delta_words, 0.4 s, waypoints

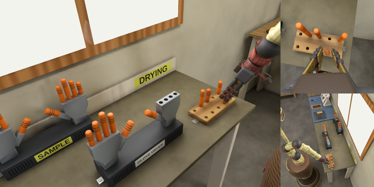R 363 572 761, -30 92 24, 62 0 79, 32. Base. Camera 651, -4 57 82, 100 8 0

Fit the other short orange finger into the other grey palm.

R right 1 close 21 B500500500
